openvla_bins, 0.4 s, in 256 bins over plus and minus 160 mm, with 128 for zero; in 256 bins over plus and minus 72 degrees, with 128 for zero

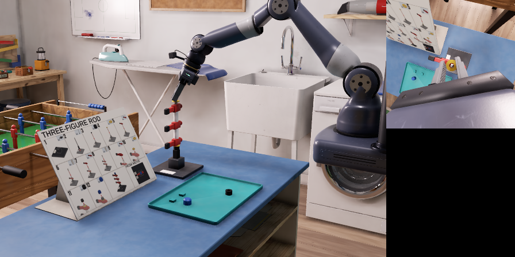R -69 -120 1868, -46 86 22, -3 -26 96, 26. Base. Camera 1407, 0 -97 -26

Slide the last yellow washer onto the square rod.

128 134 130 128 128 128 44 128 128 128
